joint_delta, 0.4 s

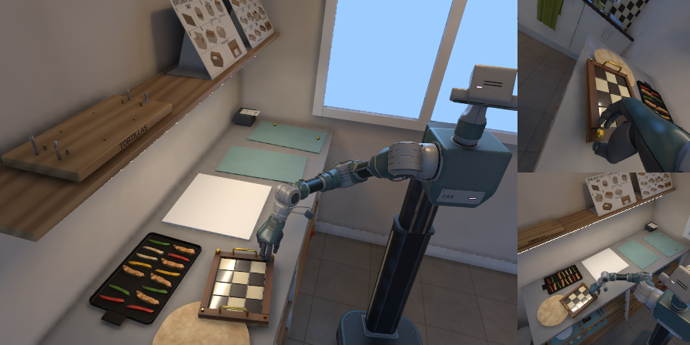R joints -48 18 67 112 60 -62 -14, 140 -568 59, 0 1 -100, 85 -53 0, 30, tips 14 24 125, 24 69 126, 6 69 126, -10 40 60, -22 40 55. Torso joints 797. Base. Camera 1102 -569 1009, -84 -5 -53, -8 100 3

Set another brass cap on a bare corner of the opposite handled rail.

R497506508504504492506501t500500500i500501500m500501500r500500504l500499504
